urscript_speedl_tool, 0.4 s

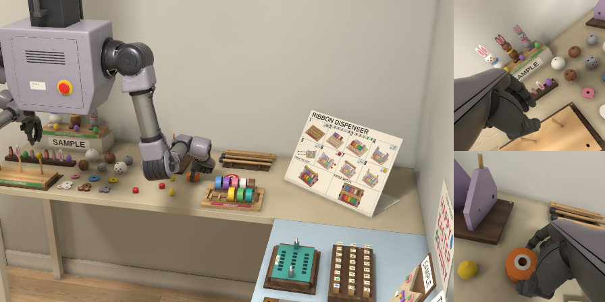R -126 1026 2098, -33 93 14, 43 2 90, 31, tips 12 14 124, 23 76 125, 5 43 71, -11 40 62, -27 38 57. L -758 874 2105, 0 100 0, -21 0 -98, 20, tips 15 -30 125, 22 -65 126, 5 -64 125, -11 -40 67, -27 -37 59. Base. Camera 1849, 0 40 92, 100 0 0

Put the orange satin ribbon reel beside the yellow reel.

speedl(in_tool([-0.047, -0.054, -0.099, -0.16, -0.53, -0.03]), a=5) # right
rq_move(213) # right
set_thumb([0.001, 0.006, -0.001]) # right
set_index([0.000, -0.004, -0.002]) # right
set_middle([0.000, 0.000, -0.007]) # right
set_ring([0.000, 0.001, -0.007]) # right
set_little([0.000, 0.000, -0.006]) # right
speedl(in_tool([0.000, 0.000, 0.000, 0.00, 0.00, 0.00]), a=5) # left
rq_move(201) # left
set_thumb([0.000, 0.000, 0.000]) # left
set_index([0.000, 0.000, 0.000]) # left
set_middle([0.000, 0.000, 0.000]) # left
set_ring([0.000, 0.000, 0.000]) # left
set_little([0.000, 0.000, 0.000]) # left
set_base([0.000, 0.000, 0.000])
